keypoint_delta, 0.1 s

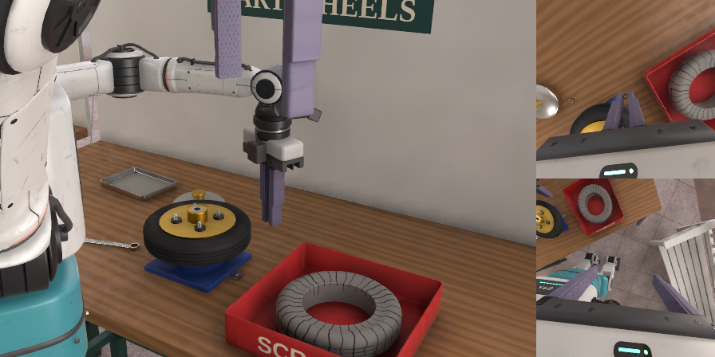R -6 128 522, 0 100 0, 44 0 -90, 128. L 13 520 1045, 1 100 1, 57 0 -82, 12. Base. Camera 620, 0 39 92, 100 -1 0

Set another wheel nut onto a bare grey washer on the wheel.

R500500500 L462467486496500515497500482 B500500500
